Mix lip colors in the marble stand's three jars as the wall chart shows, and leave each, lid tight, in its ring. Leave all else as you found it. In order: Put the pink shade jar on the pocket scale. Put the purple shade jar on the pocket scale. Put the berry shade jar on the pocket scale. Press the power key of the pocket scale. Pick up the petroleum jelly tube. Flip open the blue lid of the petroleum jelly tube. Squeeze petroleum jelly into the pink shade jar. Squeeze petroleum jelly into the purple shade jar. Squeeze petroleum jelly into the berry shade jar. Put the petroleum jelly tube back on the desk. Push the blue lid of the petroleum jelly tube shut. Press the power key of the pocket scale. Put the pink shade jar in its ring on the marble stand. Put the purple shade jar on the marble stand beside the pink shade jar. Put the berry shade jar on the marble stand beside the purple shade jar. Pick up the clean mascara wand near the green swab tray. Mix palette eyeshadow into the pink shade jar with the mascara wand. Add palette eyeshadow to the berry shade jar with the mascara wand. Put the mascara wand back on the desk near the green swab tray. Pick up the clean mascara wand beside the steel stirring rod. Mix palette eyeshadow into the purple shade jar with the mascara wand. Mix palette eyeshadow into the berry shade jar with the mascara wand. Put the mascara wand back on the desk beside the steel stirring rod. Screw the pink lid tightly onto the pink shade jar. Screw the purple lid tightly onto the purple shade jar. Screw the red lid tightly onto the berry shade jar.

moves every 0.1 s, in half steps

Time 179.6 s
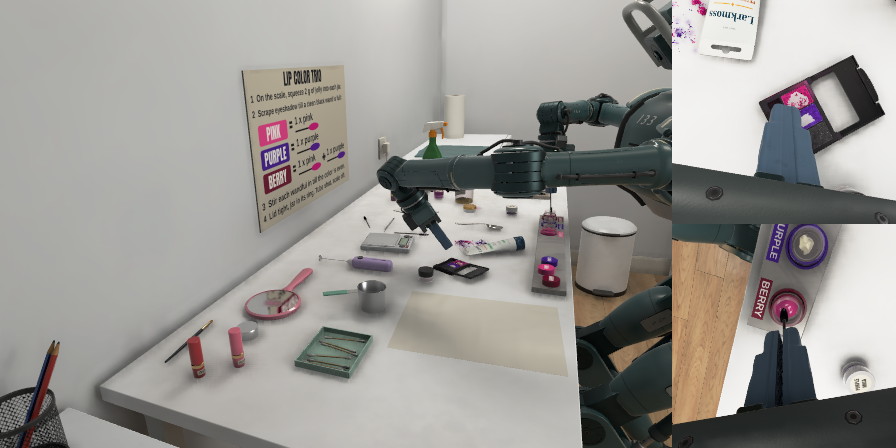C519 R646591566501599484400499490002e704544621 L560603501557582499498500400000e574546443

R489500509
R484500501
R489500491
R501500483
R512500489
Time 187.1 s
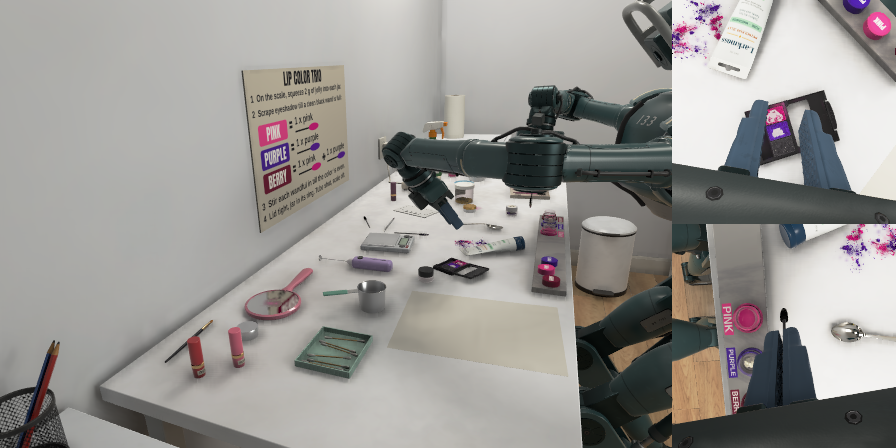C519 R620576541479592467405490531002e679538618 L563586497558580511520500402026e574539430

R410486411474544515500e418490471 L505462489501486497500
R412486412474542515500 L505464489501486497500
R411484413477542516500 L508462490501486497500
R410484411477542516500 L505464489501486497500
R411484413476542514500 L505464489502488499500
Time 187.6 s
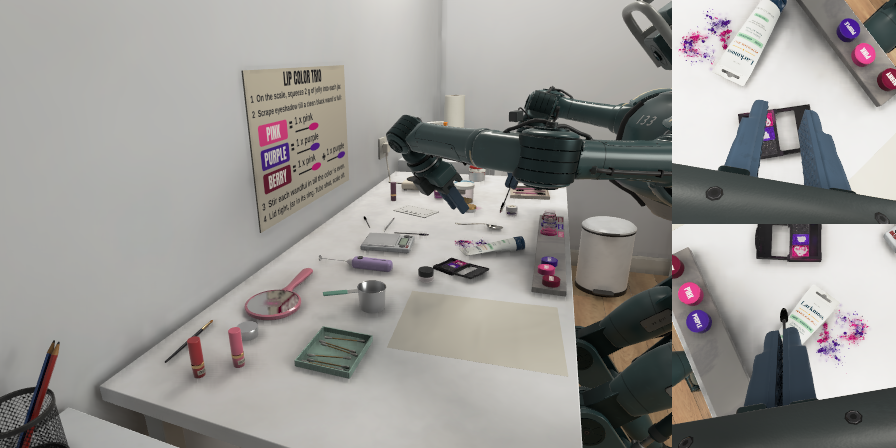C519 R597572517454580461426490566002e656535608 L564576494558579520532500405026e576536422

R410484416474542515500 L507462488502488499500
R410484416475544517500 L507462488499486498500
R414484418477542516500e424504418 L505464489499486498500e508478480
R431486436481534511500 L504472492501490497500
R452490457487522509500 L504482495501494497500
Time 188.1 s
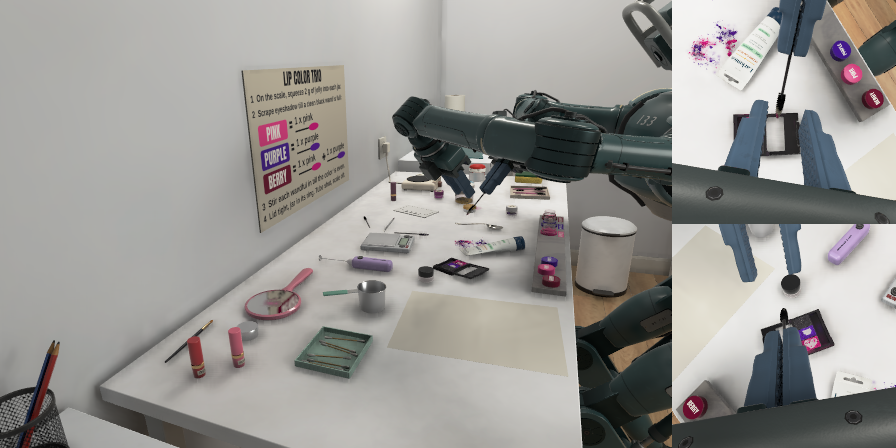C519 R576568497433566466454499589002e636536589 L566568491557578526543499410026e578532416

R474496479493512504500 L502490499
L500496500500498500500
hold
hold
hold
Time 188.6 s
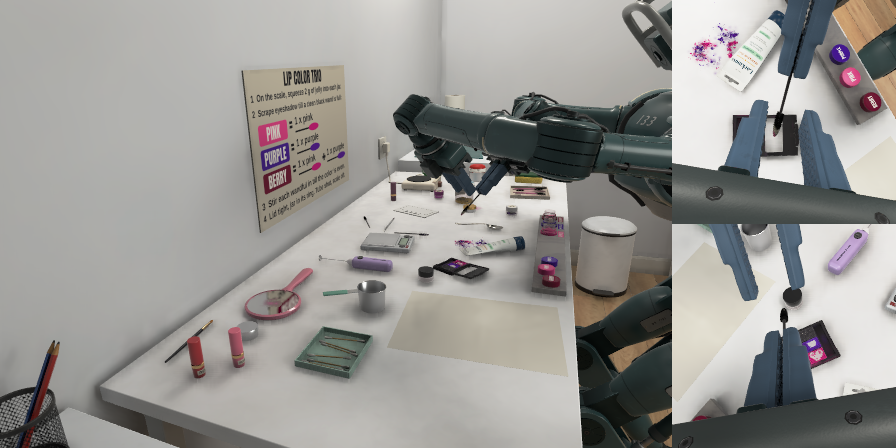C519 R574568495431565467457500590002e633537585 L566567491556578527544499410026e579531415

L513520506500500500494
L528538513
L528538513
L520528508
L509514503
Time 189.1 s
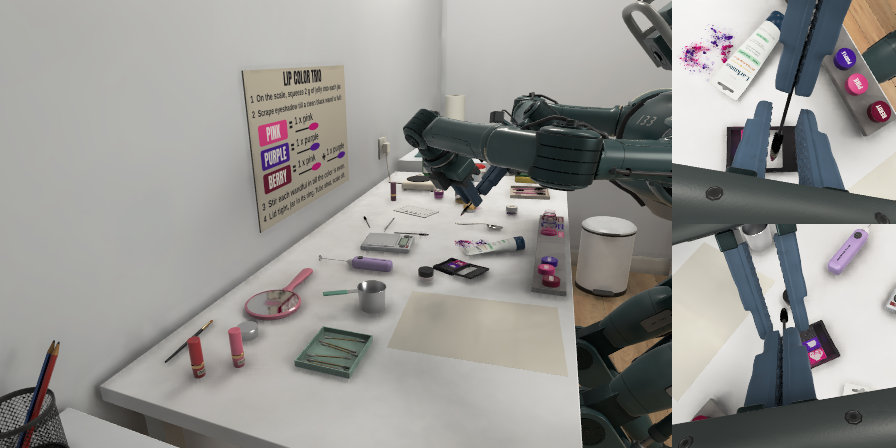C519 R574568496432565467457500590002e633537585 L571574493556578527544499410020e579534414

hold
hold
L500500500501500502480
hold
hold
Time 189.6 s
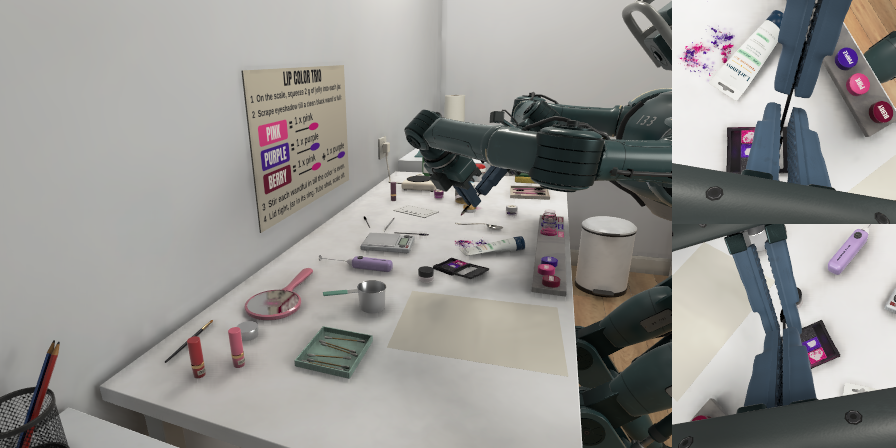C519 R574568495432565467457500590002e633537585 L571574493556578527544500410003e579535413

hold
hold
hold
R500500500500500500516
hold
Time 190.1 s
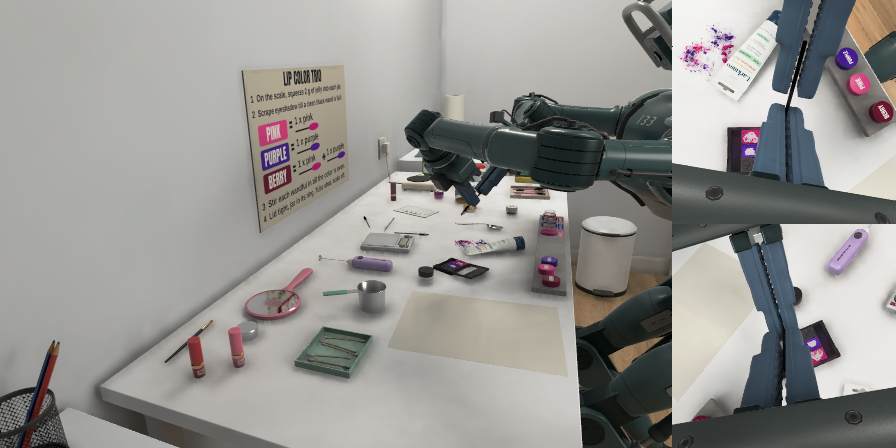C519 R574568495432565467457500590010e633537585 L571574493556578527544500410002e579535413

hold
hold
hold
hold
R512488507 L496506498
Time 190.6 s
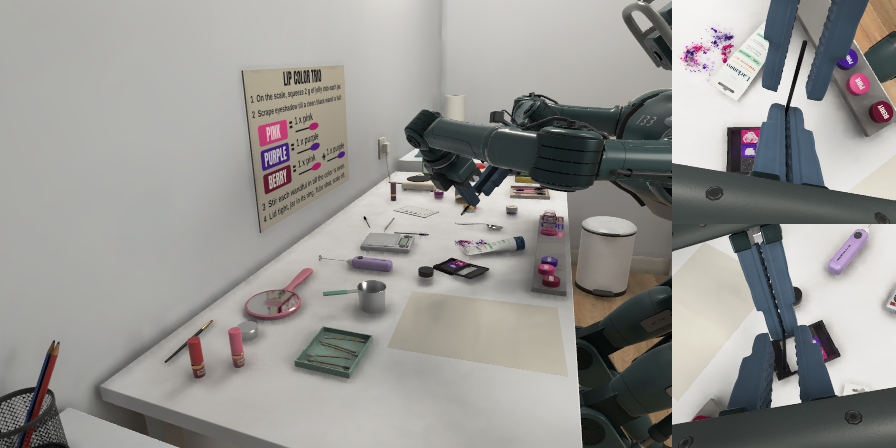C519 R574568496432565467457500590018e633537585 L571574493556578527544500410002e579535413

R524478518 L488512489
R530476542500504500500 L471522459496498505500
R529484569500506500500 L456530426492496510500
R521496589502508499500e559498567 L449532402489494517500e522500447
R513510602501510497500e568504570 L446532390488494518500e527498443
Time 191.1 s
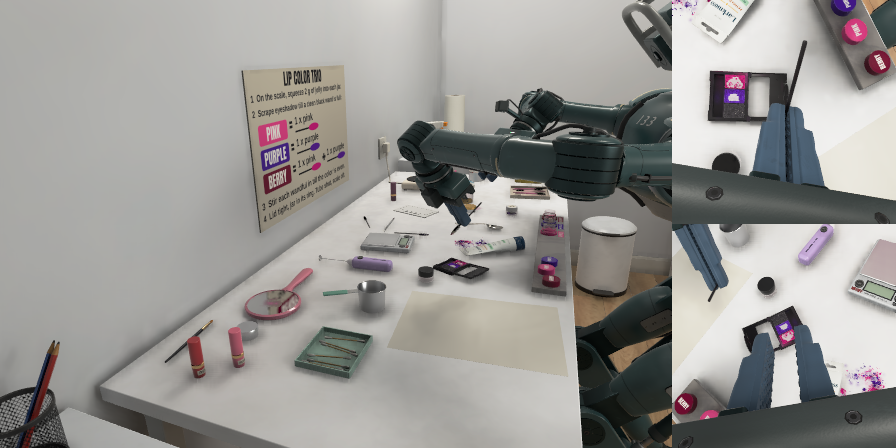C519 R581564512430565470461500592018e643536597 L561581476548584524547499412002e582536406

R509514607501510497500 L445532385487494521500
R509518607502510496500 L446532387486494519500
R509516607502510496500 L445532385486494519500
R508514605501510497500 L444530386488494518500
R509516607501510497500e586508543 L445532385489494519500
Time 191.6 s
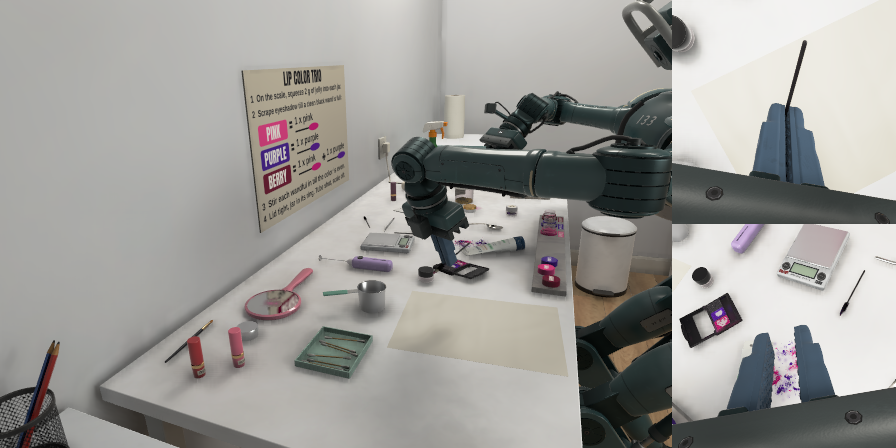C519 R583568541429567477470501595018e664540613 L546590445531593517552498415002e589538393

R509516607501510497500 L445532385487494521500e527502468
R509514607502510499500 L445530385486494519500
R509514607502510499500 L444528386486494519500
R509514607501512497500 L445530385489494519500
R508516605501512497500e565504512 L445530385489494519500
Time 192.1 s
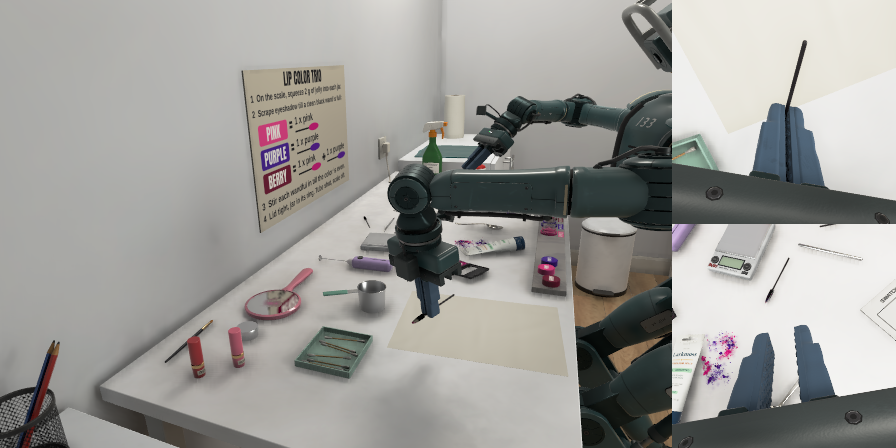C519 R586572570429568484479501598018e685543620 L531598414514599508557499418002e595540386

R509516607502510496500 L445530385487494521500
R509516607502510496500 L447530391486494519500
R510516609501510497500 L456540412489494517500
R508514603501510497500 L467548440493496512500
R507510582502508499500 L483544471
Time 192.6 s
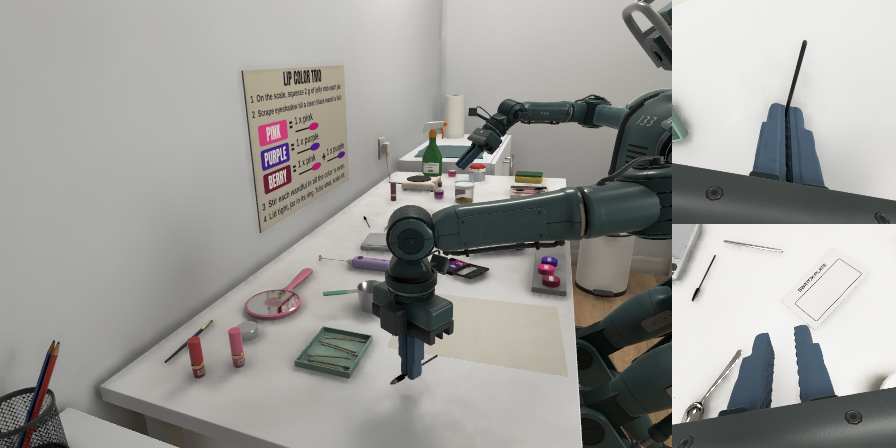C519 R588576598429570491488500599018e699545621 L521609391501600500561499421002e595543386

R504508557502506499500 L494534492
R503504529 L498516501
hold
hold
hold
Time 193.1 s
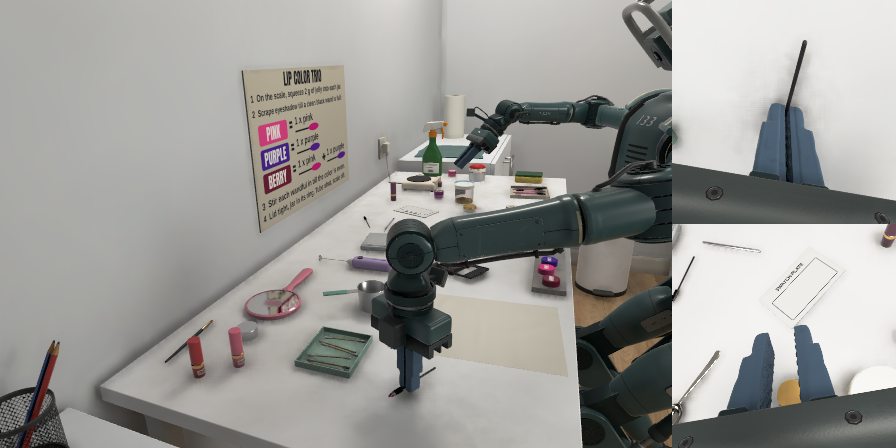C519 R589577604429570493490500599018e701545621 L520612391500600500561500421002e594544386

hold
hold
hold
hold
L499502503
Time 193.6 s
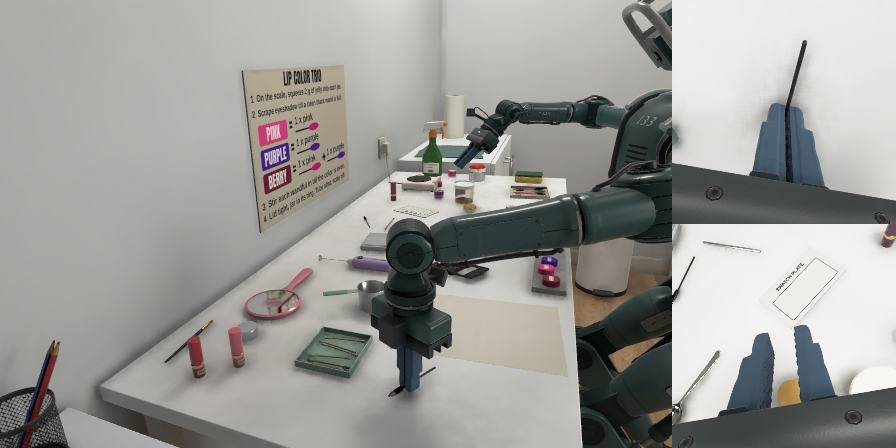C519 R589576604429570493490500599018e701545621 L520612391500600500561500421002e594544386

L501504502
L500506500
L499508498
L500510500
L500510500
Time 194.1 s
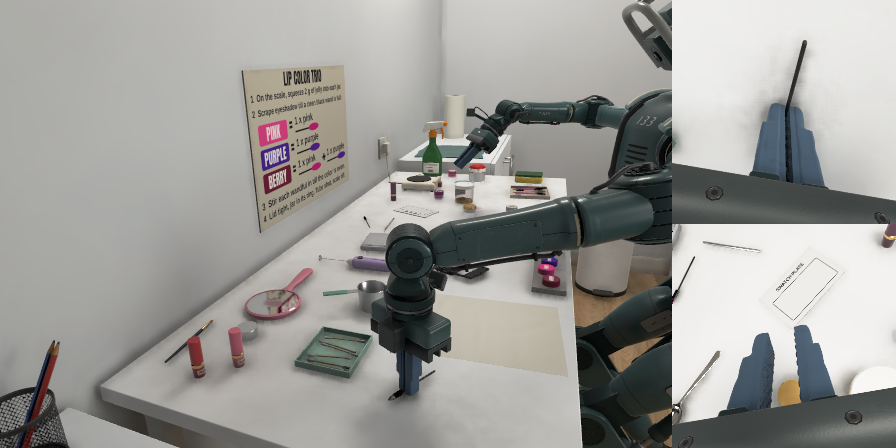C519 R589576604429570493490500599018e701545621 L520614391500600500561500421002e594545387

L500510500
L500510500499500503500
L500500500500500500500
hold
hold
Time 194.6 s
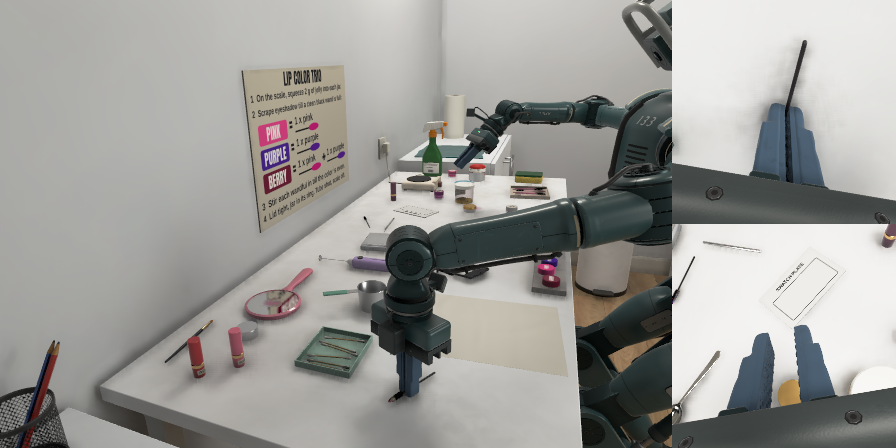C519 R589577604429571493490500599018e701545621 L520614391500600500561500421002e594545387

hold
hold
hold
L500500500498500501514
hold
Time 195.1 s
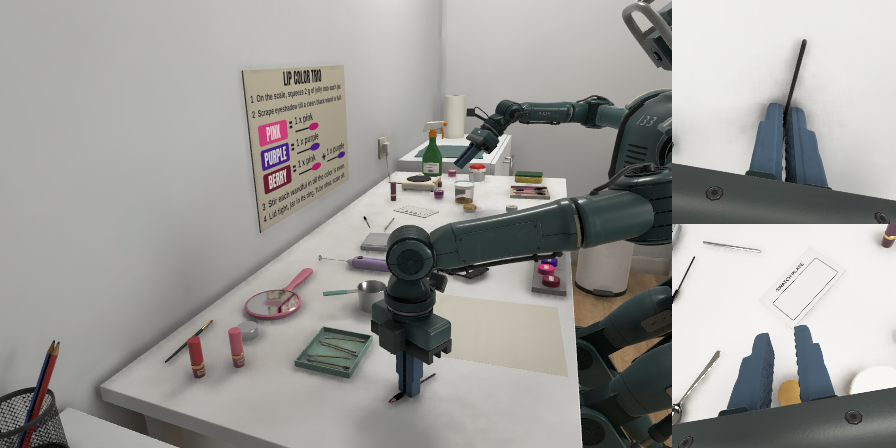C519 R589576604429570493490500599018e701545621 L520614391500600499561499421009e594545386

hold
hold
hold
hold
hold
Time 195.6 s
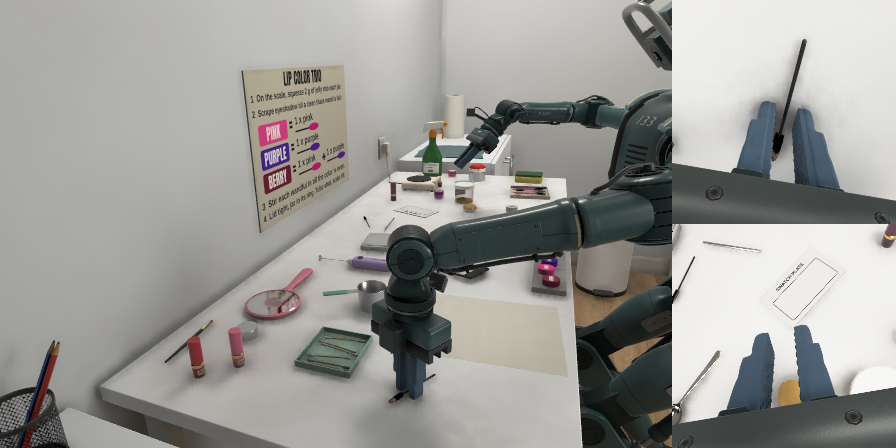C519 R589576604429570493490500599018e701545621 L520614391500600499561499421016e594545386

hold
hold
L501502497
hold
hold
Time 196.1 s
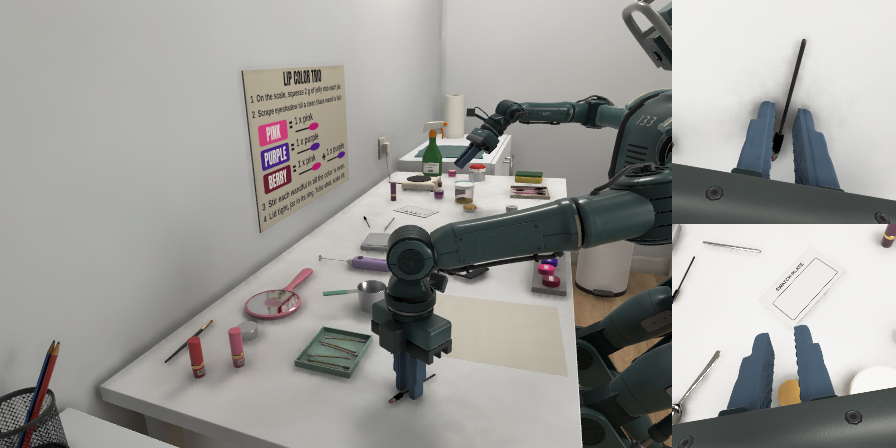C519 R589576604429570493490500599018e701545621 L520614391500600499561500421016e594545386

L499468498
L500434500
L501414502
L502416499
L500446500
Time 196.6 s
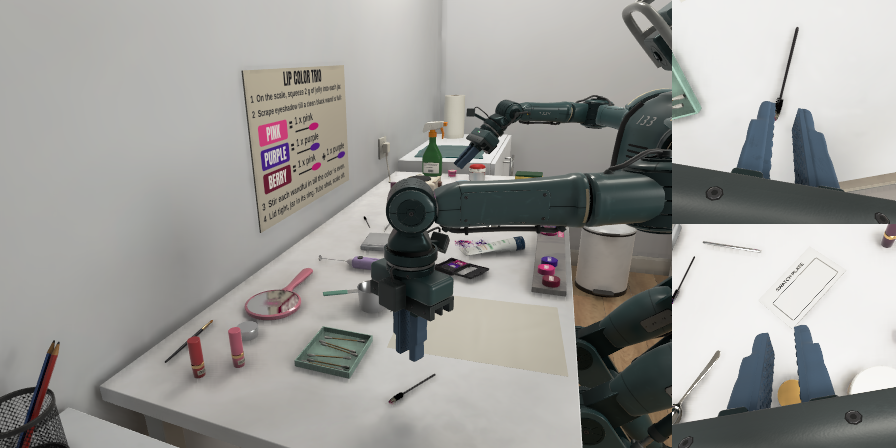C519 R589576604429570493490500599018e701545621 L520596391499600499561500421016e596541385

L500482500
hold
hold
L500500500 B500500499
B502500492
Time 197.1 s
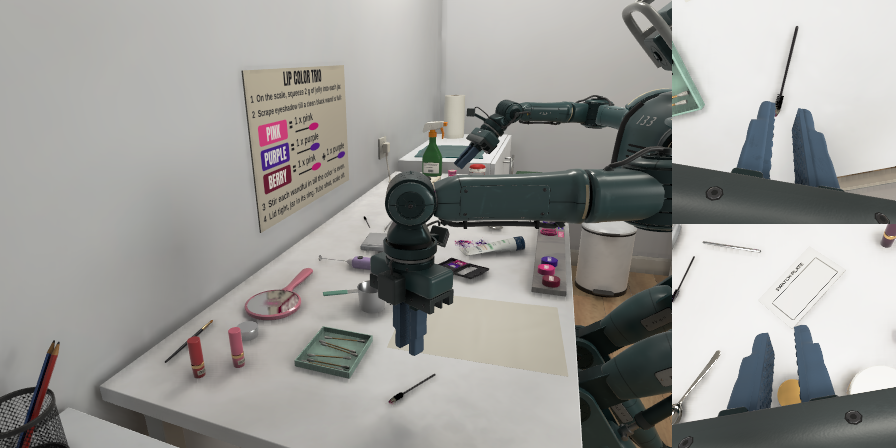C519 R589576604429570493490500600018e701545621 L520595391500600499561499421016e595540385

B505501478
B508501461
B510501447
B512501438
B513502432
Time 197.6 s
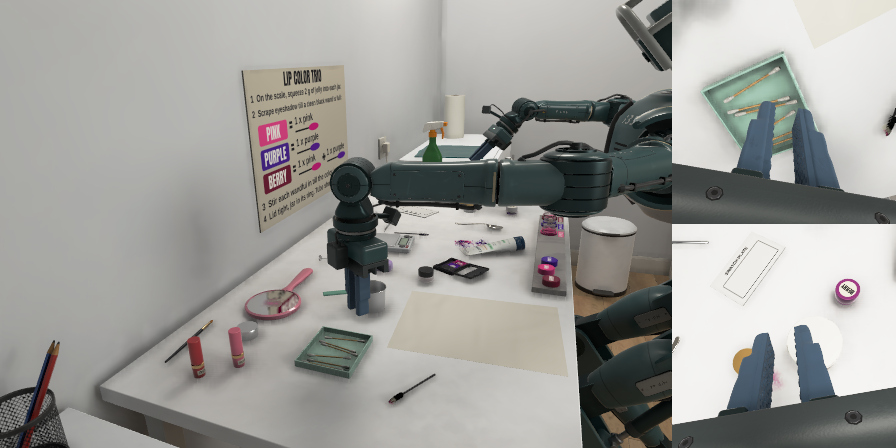C519 R607576621429570506508500600018e717545619 L501595424499600499546499411016e577540402

B514502430
B514501432
B512501438
B510501448
B508501461
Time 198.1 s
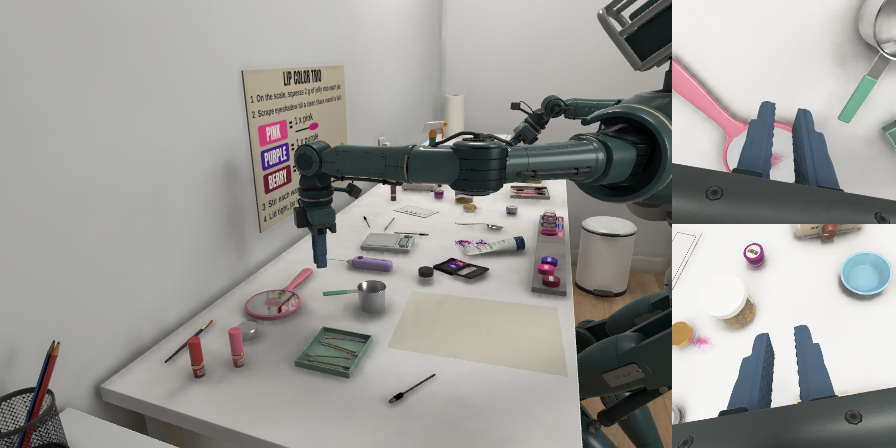C519 R634576638432570522531500595018e742545610 L485595470499600499525499403016e553540433

B505501477
B502500491
hold
hold
hold
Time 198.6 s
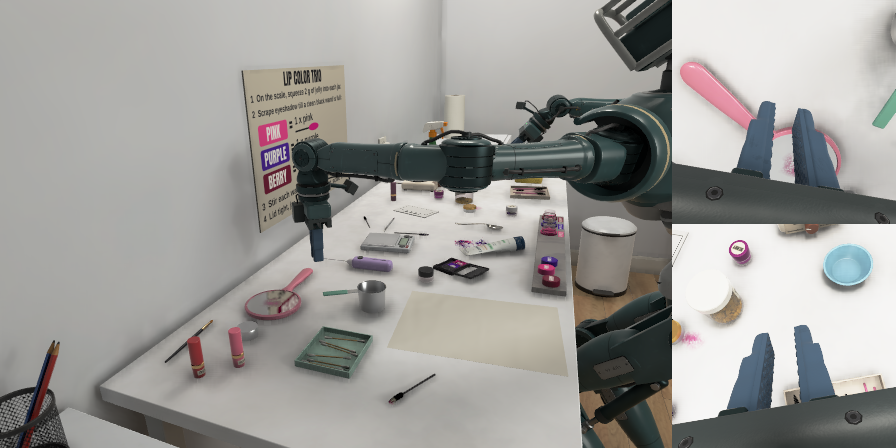C519 R637576640433570524533500594018e746545608 L484595476499600499522499402016e550540439

L503502527504490502528
L507502558505478504500
L509502590509468506500
L513504609510462508500
L517506616513458506500
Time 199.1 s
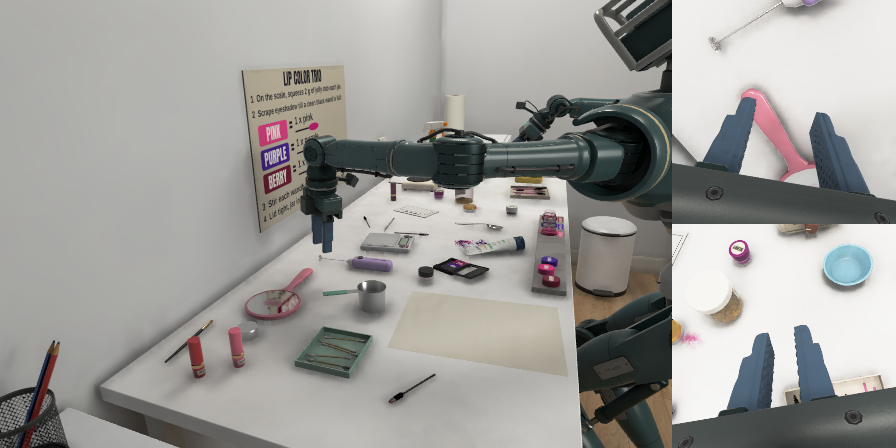C519 R637576640433571524533500594018e746545608 L487596496494600505546507411044e549540444

L520506617515456504500
L522506615517456503500
L524506616517458501500
L529508615518458498500
L532508613519460497500e495500554
